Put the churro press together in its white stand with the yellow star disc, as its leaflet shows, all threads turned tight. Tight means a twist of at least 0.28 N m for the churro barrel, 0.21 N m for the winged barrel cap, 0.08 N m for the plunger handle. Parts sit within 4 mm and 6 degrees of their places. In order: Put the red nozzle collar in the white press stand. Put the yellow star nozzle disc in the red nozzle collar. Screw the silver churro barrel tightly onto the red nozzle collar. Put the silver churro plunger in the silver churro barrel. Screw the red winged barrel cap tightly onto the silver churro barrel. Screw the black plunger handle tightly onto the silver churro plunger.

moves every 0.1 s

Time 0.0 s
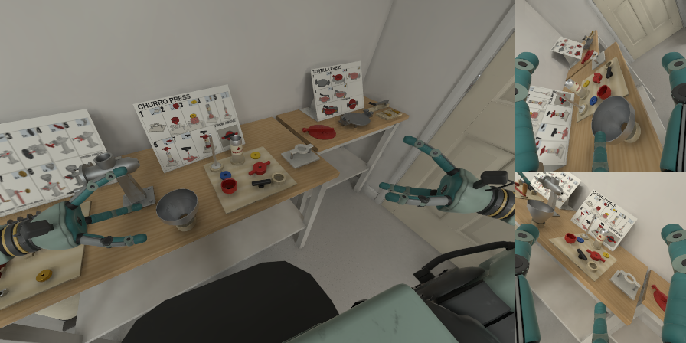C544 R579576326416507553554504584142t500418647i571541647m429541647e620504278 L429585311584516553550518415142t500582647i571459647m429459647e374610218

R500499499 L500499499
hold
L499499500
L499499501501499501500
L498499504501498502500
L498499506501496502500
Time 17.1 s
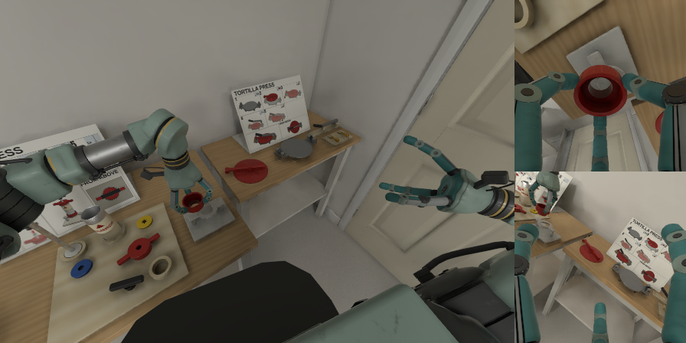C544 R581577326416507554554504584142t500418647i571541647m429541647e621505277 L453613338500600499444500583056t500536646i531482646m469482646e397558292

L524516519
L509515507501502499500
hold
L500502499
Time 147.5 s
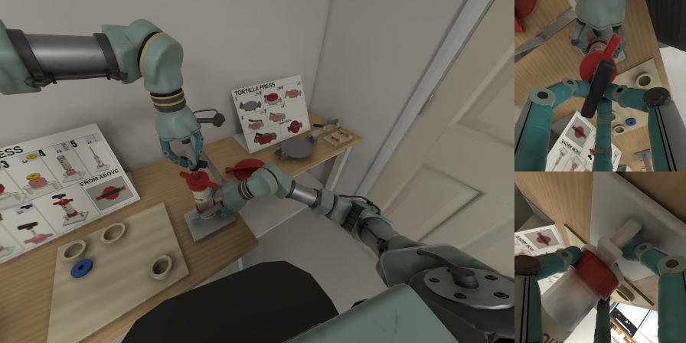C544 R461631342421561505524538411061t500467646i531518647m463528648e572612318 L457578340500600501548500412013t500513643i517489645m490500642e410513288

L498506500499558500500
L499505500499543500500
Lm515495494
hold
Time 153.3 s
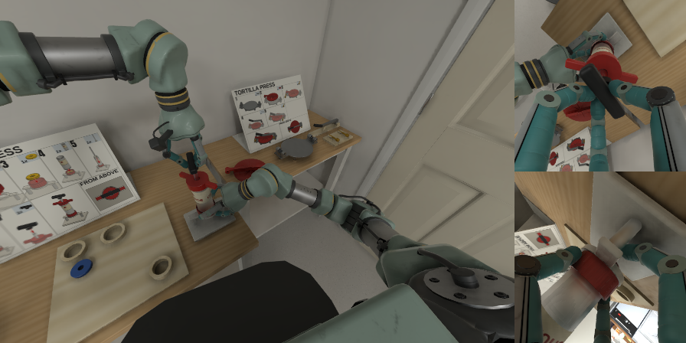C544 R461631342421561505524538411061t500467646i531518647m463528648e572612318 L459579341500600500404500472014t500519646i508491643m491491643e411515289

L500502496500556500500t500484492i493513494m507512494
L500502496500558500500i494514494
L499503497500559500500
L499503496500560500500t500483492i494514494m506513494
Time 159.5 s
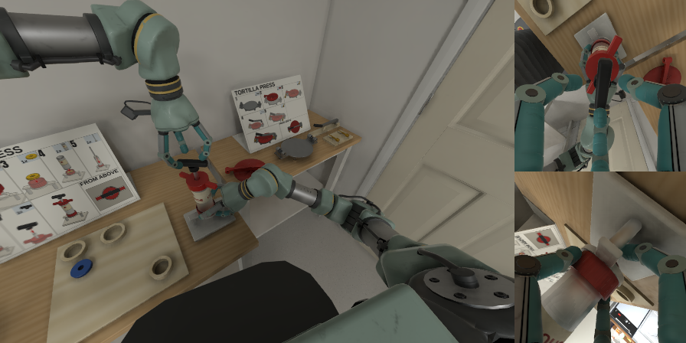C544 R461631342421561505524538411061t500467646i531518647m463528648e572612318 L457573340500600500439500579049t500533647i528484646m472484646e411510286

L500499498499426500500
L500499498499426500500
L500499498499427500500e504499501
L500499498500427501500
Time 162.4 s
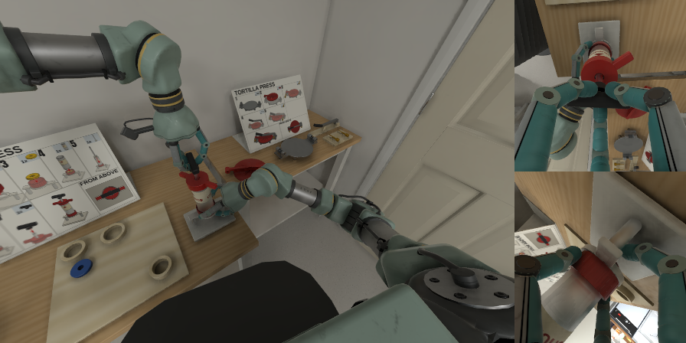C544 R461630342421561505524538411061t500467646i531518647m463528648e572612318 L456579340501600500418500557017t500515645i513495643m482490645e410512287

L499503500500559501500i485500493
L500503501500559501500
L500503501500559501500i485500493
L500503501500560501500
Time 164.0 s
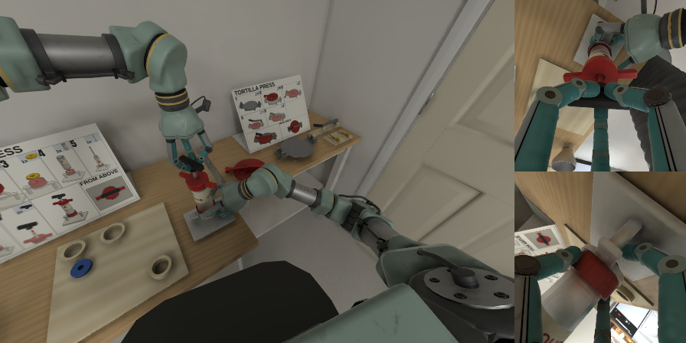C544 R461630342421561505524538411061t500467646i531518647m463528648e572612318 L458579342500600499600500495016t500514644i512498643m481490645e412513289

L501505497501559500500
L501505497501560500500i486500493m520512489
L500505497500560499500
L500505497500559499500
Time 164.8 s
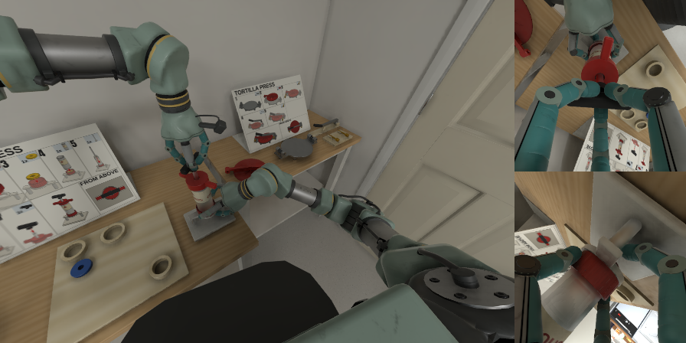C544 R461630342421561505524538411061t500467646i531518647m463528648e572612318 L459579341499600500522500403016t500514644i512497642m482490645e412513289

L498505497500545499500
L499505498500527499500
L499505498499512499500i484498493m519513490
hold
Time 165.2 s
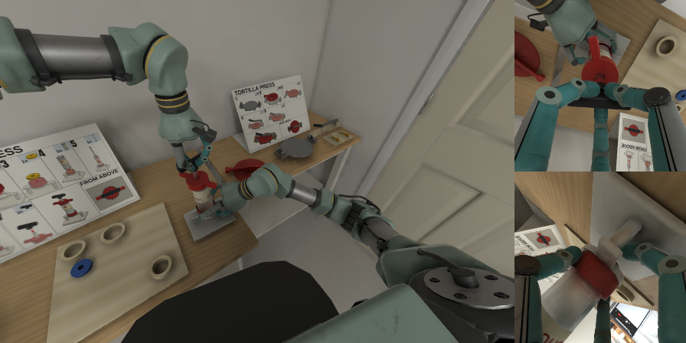C544 R461630342421561505524538411061t500467646i531518647m463528648e572612318 L459579340499600501491501400016t500514644i512497642m481490645e412513288

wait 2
L499502499500500500500t500494497i490499496m512508494
L499504499499500499500t500499499i498500499m502502499
Lt500501500i501499500m499500500
L499501499t500502500i502499500m498499500
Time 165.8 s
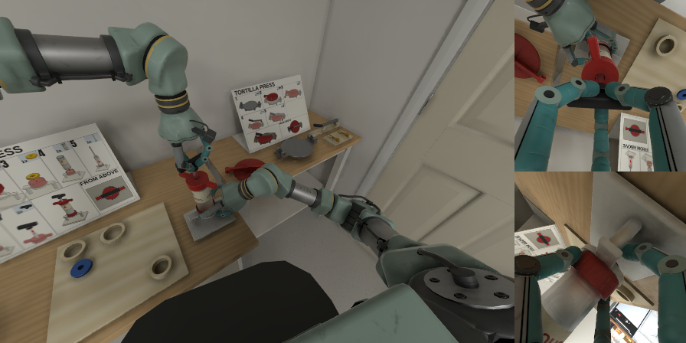C544 R461630342421561505524538411061t500467646i531518647m463528648e572612318 L459579340500600500490500400018t500516644i513497642m480491644e411513288

L499488499t500503500i503497500m497498501
L499476499500496500500t500508500i507494501m494496501
L500474499500478500500t500516502i514488503m490493501
L500482499500458500500t500516502i515486503m493495501
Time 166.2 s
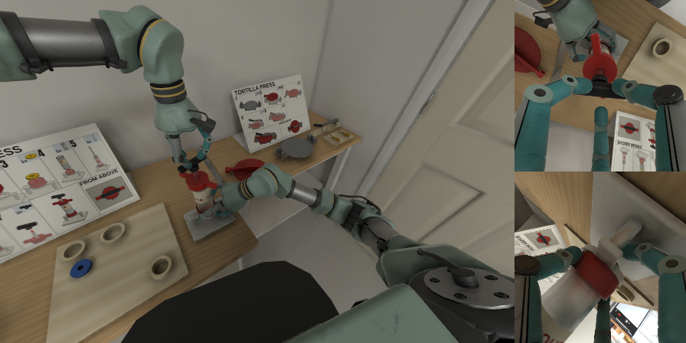C544 R461630342421561505524538411061t500467646i531518647m463528648e572612318 L459574340500600500501500400039t500527645i522489644m473486646e412510287

L501492498500442500500t500509502i510491503m497497501
L500497499500434500500t500502501i504497502
L500499499500431500500i500500501
L500499498500431500500
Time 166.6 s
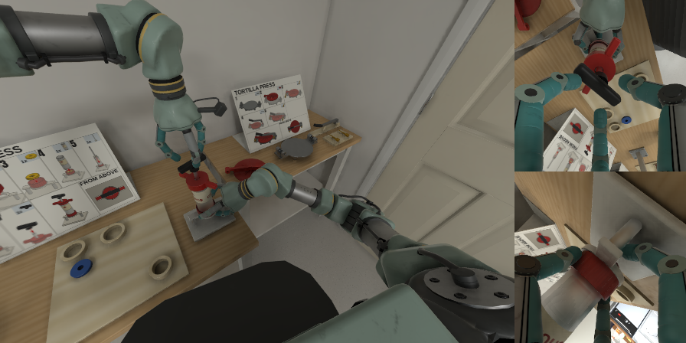C544 R461630342421561505524538411061t500467646i531518647m463528648e572612318 L459573340500600500566500425050t500533647i529484647m472484646e413509286

L500499498500431500500
L500499498500431500500
L500499499500430500500
L499499499500430500500
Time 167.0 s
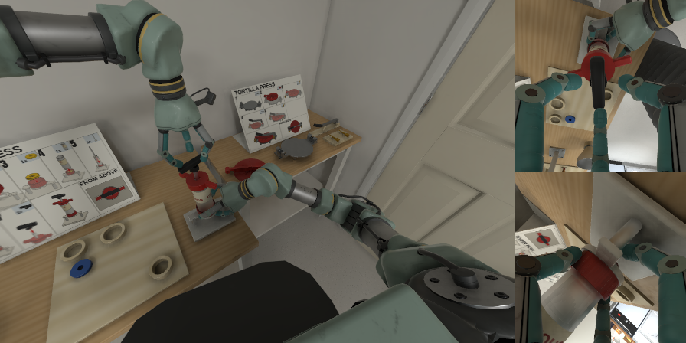C544 R461630342421561505524538411061t500467646i531518647m463528648e572612318 L459573340500600500600500490049t500532647i529484647m472484646e413509286

L499499499500430500500
L500499498499430500500
L500499498499431500500
L500499498500431500500
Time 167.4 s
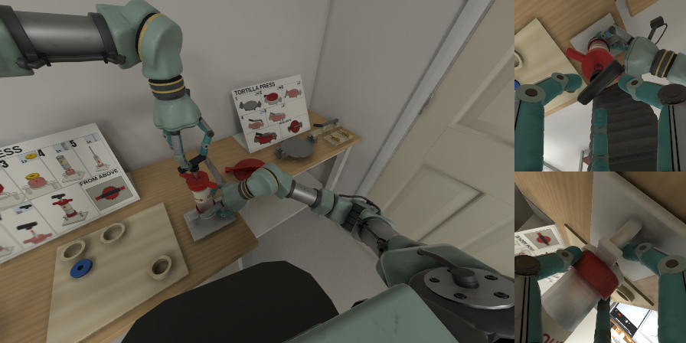C544 R461630342421561505524538411061t500467646i531518647m463528648e572612318 L459573340500600500579500562049t500532647i529484647m472484646e413509286

L500499498500431501500
L500499498500430501500
L500498498500430501500
L500499499500430500500
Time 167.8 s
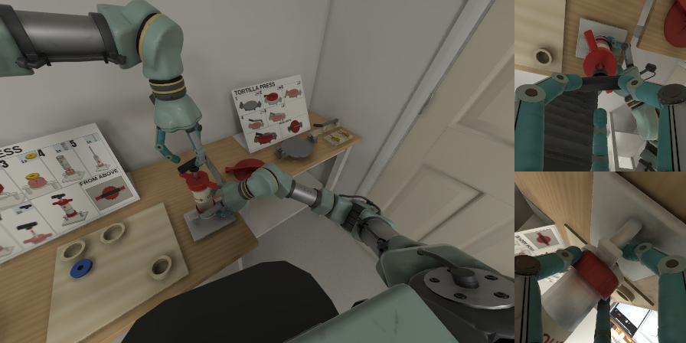C544 R461630342421561505524538411061t500467646i531518647m463528648e572612318 L459573340500600500514500599049t500532647i529484647m472484646e413509286

L500499499500430500500
L500499499500431500500
L500499498500431500500e504498501
L500500498500434500500
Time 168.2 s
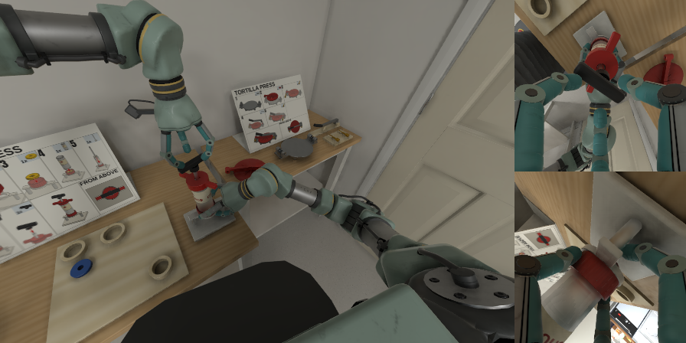C544 R461630342421561505524538411061t500467646i531518647m463528648e572612318 L459573340500600500450500587049t500532647i529484647m472484646e413509286

L500505498500451500500
L500511498
L499515498
L499514499
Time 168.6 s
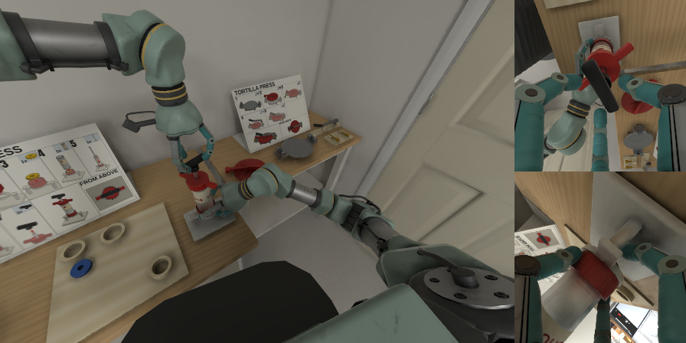C544 R461630342421561505524538411061t500467646i531518647m463528648e572612318 L459576340500600500419500558049t500532647i529484647m472484646e413509286

L499509498
L500504499500500500500
hold
hold
hold
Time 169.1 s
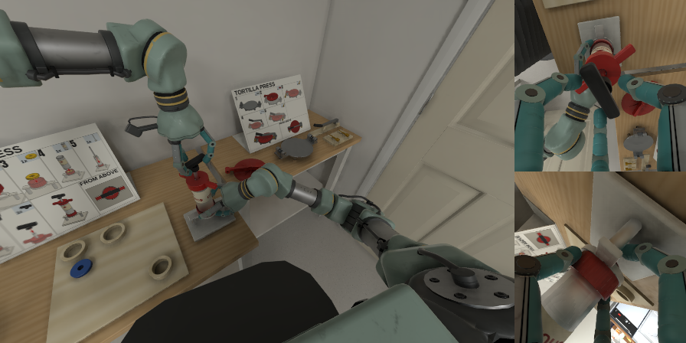C544 R461630342421561505524538411061t500467646i531518647m463528648e572612318 L459578340500600500419500558049t500532647i529484647m472484646e413511287

Lt500496500i496502500m503502500
L500499498500501500500t500488500i489506500m510506500
Lt500488500m510506500
L500499498500502500500t500492500
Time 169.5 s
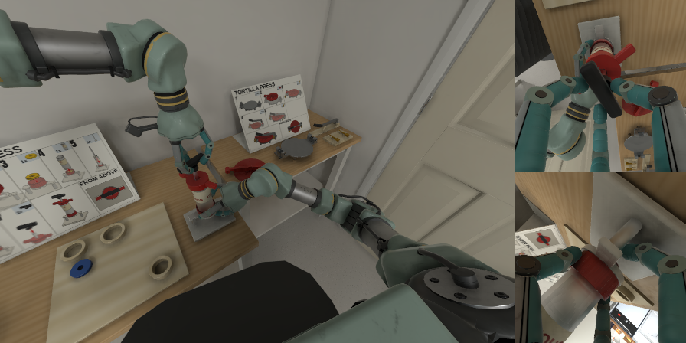C544 R461630342421561505524538411061t500467646i531518647m463528648e572612318 L459578340500600500419500559029t500521647i520489647m480488647e413511287

L500499498500503500500t500494498i492505497m508505497
L500499498500503500500t500487494i484510491m516509491
L499501498500506500500t500480490i476514485m524514485
L499503498500521500500t500479489i479514486
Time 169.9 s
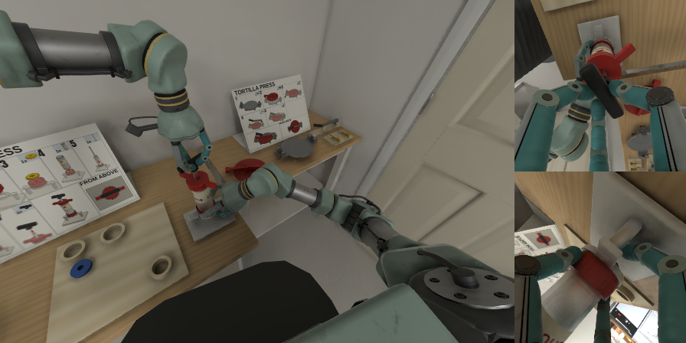C544 R461630342421561505524538411061t500467646i531518647m463528648e572612318 L459579340500600500422500563013t500519646i508491642m492491642e413511287

L498504498500538500500t500478488i485514489m514513491
L498505497500552500500t500479489i490515492m508513494
L498505497500558499500i491516492m508514494
L497506497500560499500m507515493
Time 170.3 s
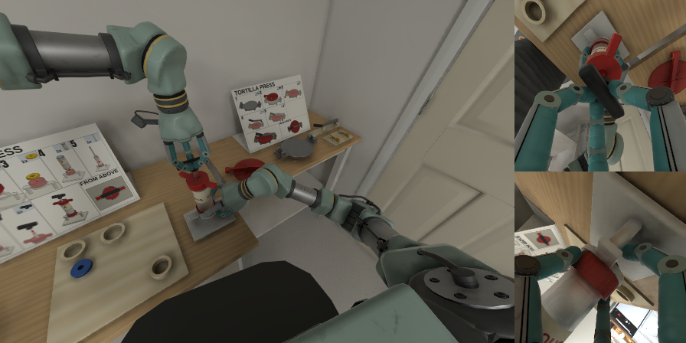C544 R461630342421561505524538411061t500467646i531518647m463528648e572612318 L458579340500600500464500593012t500519646i507491642m493491642e412511287

L497506498500561499500t500480490i492517492m506515493
L496507498500561500500i493517493m505515494
L496507499499562500500i495516493m504515495
L496507499499562500500t500480490i496516494m503515495
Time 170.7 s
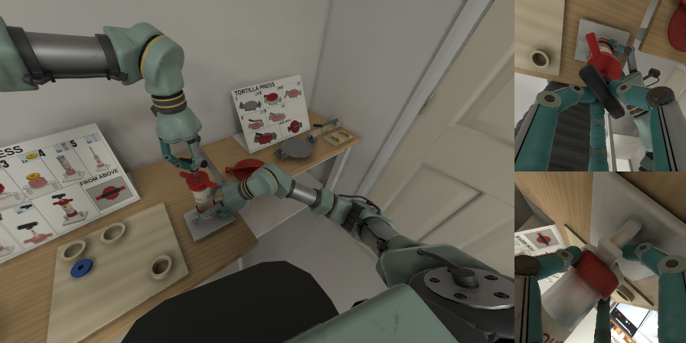C544 R461630342421561505524538411061t500467646i531518647m463528648e572612318 L457579340500600501530499595012t500519646i507491642m493491642e411512287

L497507500499562500500i497516494m502514496
L497508500500561500500
L497508501500561500500t500480490i498517495m501514496
L497508501500561500500
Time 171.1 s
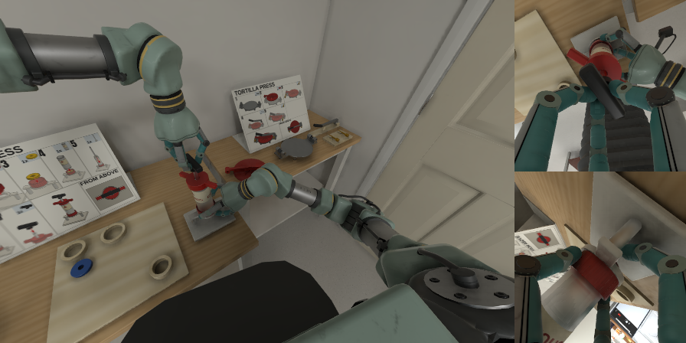C544 R461630343421561505524538411061t500467646i531518647m463528648e572612318 L457579341501600501582499557012t500520646i507491642m492492642e410512287

L498508501499562501500t500481491i488512491m512511491
L498508501499562501500
L499509502500561501500
L499508502500559500500
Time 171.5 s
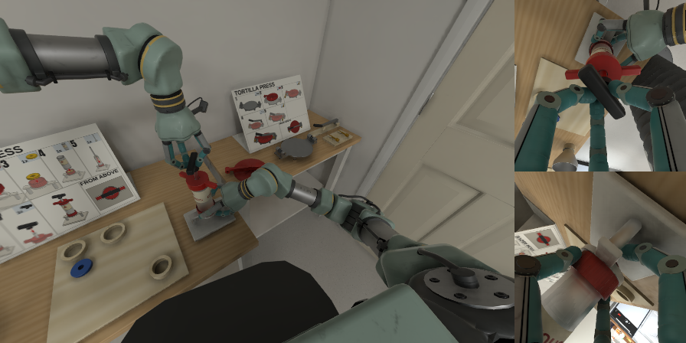C544 R461630343421561505524538411061t500467646i531518647m463528648e572612318 L457579341501600500600499502012t500519645i506491642m493491642e411513288

L499509501500557500500t500481491i488513490m512512491
L499509501500555501500
L500509501500554501500t500480490i487513490m513512490
L500509501500554501500
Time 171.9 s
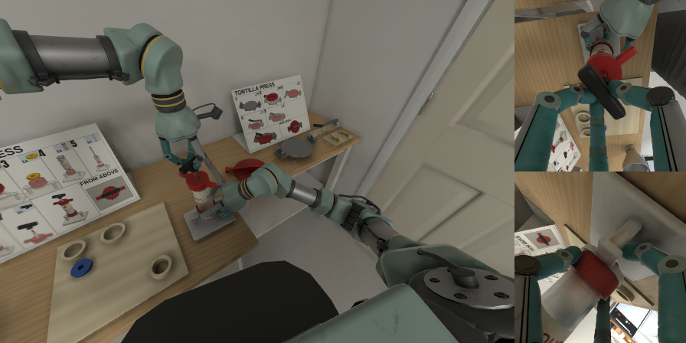C544 R461630343421561505524538411061t500467646i531518647m463528648e572612318 L457579342501600501583499444012t500519645i506490642m493491642e411513288

L500509501500553501500
L500510500500553501500m513513490
L500510500500553501500
L501509500500554501500
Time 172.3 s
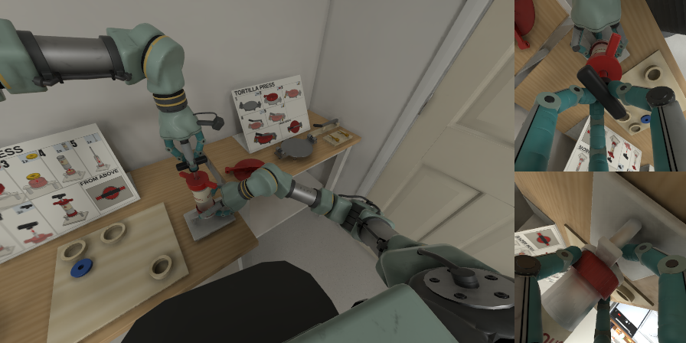C544 R461630343421561505524538411061t500467646i531518647m463528648e572612318 L457580343501600500532500405012t500519645i505490642m493491642e411513289

L501509500500552501500
L500509500500539501500
L500509499500524501500
hold
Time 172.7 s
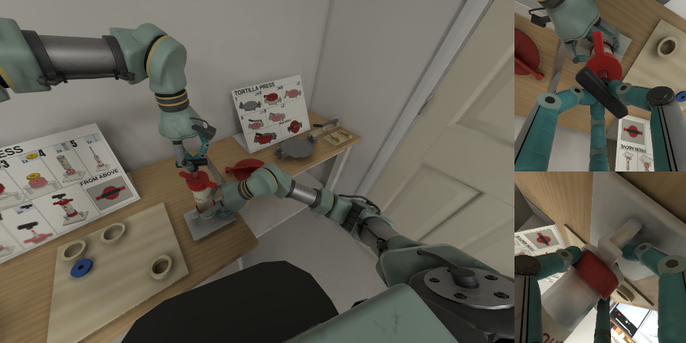C544 R461630343421561505524538411061t500467646i531518647m463528648e572612318 L458580343500600500493500400012t500519645i504489641m492492642e412513289

hold
hold
hold
Rt500481500i498499500m494503500
Rt500474500m492505500
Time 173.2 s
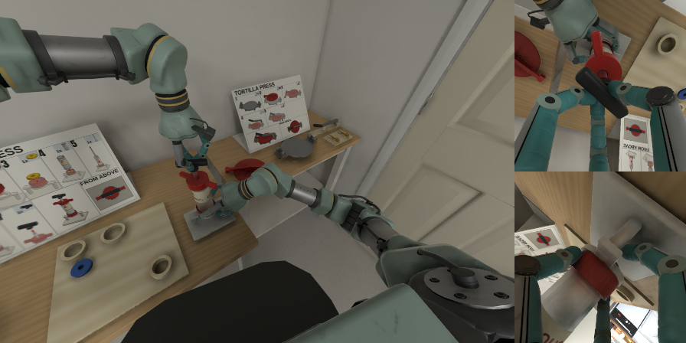C544 R461631342421562505524538411062t500465646i531518647m463528648e572612318 L458580343500600500491500400012t500519645i504489641m492492642e413513289

Rt500472499m489507499
Rt500487499m494503499
Rt500503500m499497499
Rt500509501m502494499
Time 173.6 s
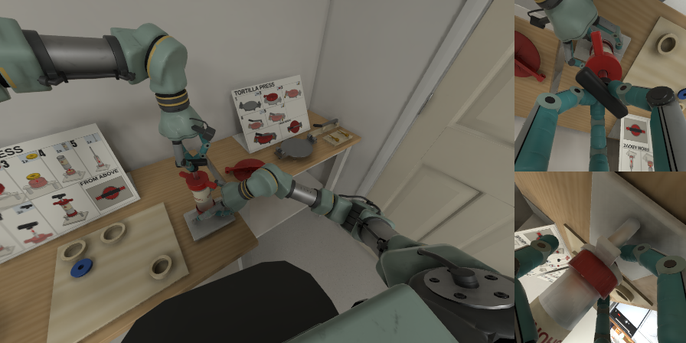C544 R461631343421562505524538411083t500441645i530517647m454532647e572612318 L458580343500600500491500400012t500519645i504489641m492492642e413513289

Rm502494499
Rt500504501
hold
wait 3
R498499499
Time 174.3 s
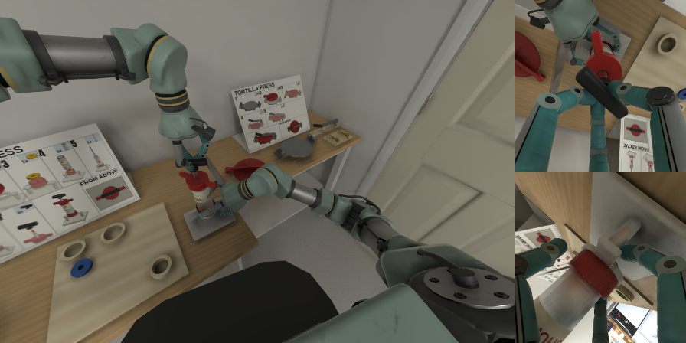C544 R461630343421561505524538411075t500449647i529517647m456526646e572612318 L458580343500600500491500400012t500519645i504489641m492491642e413513289

hold
hold
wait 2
R504498500 L499506499t500490496i494507496m508506496
R509496499 L499504499t500499500i499500500m501500500
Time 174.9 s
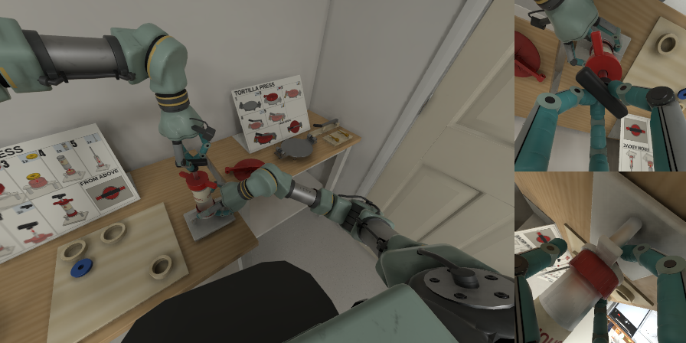C544 R461630342421561505524538411075t500449647i529517647m456526646e571612318 L458580343500600500491500400012t500519645i504489641m492491642e413513289

R516494499 L499503499t500502500i501499500m499499500
R520492498 L499500499500499500500t500503500i502499500m498499500
R525489498 L499490499501497500500t500503500i503499500m497498501
R528485497m501499500 L498476497501493499500t500509501i512496502m489495503
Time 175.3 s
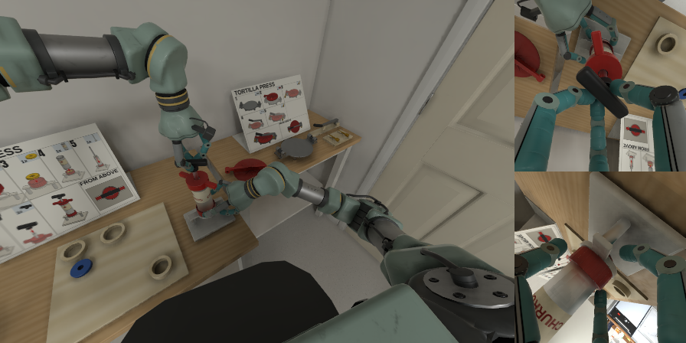C544 R467628342421561505524538411075t500449647i529517647m456526646e577611317 L458579342500600499491499400017t500522645i506488642m491490642e413513289

R531480497m500499500 L498460492505487499500t500519501i522493504m478490504
R534475496 L498451484510482498500t500516501i522494504m480492504
R534473495 L498454472517478497500t500508500i516496502
R533472496 L496463464523476495500i509498501m494498501
